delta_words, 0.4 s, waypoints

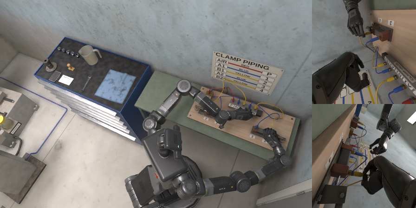R 516 1493 548, 38 15 91, -86 -31 41, 0, tips 15 42 105, 19 50 107, 6 46 63, -10 43 55, -22 42 51. L 371 1432 664, 49 44 75, -84 -1 55, 8, tips 18 -31 106, 18 -64 108, 6 -43 74, -10 -40 66, -21 -39 60. Base. Camera 1594, -15 87 46, 99 16 0

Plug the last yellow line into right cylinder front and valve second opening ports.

R up 3 open 1t506518487i505481484m500500500r499500500l500500500 L up 1 tipaway 0 open 1t500501500i500500500m500500500r500500500l501500500 B500500500
